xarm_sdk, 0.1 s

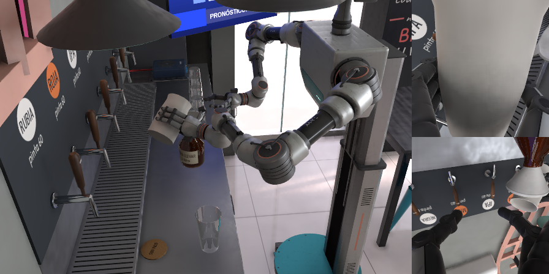R 500 -279 201, 96 27 10, -27 96 0, 54, tips 0 -37 145, 23 103 129, 0 35 147, -23 102 129. L 685 -5 269, 81 -58 0, -31 -43 -85, 100, tips 0 62 145, 23 -55 147, 0 -56 147, -23 -56 147. Base. Camera 613 1325 1008, -5 -85 -53, -100 8 -4
right.set_servo_cartesian([500.3, -279.0, 200.9, 1.7, 84.1, 17.6])
right.set_gripper_position(366)
right.move_thumb(0.0, -37.0, 144.9)
right.move_index(23.0, 102.9, 128.8)
right.move_middle(0.0, 34.9, 146.8)
right.move_ring(-23.0, 102.1, 129.2)
left.set_servo_cartesian([684.9, -5.4, 268.7, -90.2, -32.2, -125.6])
left.set_gripper_position(675)
left.move_thumb(0.0, 62.0, 145.1)
left.move_index(23.0, -54.9, 147.0)
left.move_middle(0.0, -55.7, 146.9)
left.move_ring(-23.0, -55.7, 146.9)
base.move(0.0, 0.0, 0.0)

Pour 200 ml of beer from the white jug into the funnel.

right.set_servo_cartesian([499.6, -278.9, 201.3, 1.5, 84.1, 17.4])
right.set_gripper_position(365)
right.move_thumb(0.0, -36.9, 145.0)
right.move_index(23.0, 102.9, 128.9)
right.move_middle(0.0, 34.0, 146.7)
right.move_ring(-23.0, 101.9, 129.4)
left.set_servo_cartesian([684.2, -6.1, 271.7, -90.3, -30.1, -125.6])
left.set_gripper_position(572)
left.move_thumb(0.0, 28.6, 144.7)
left.move_index(23.0, -40.9, 148.0)
left.move_middle(0.0, -41.7, 147.9)
left.move_ring(-23.0, -41.6, 147.9)
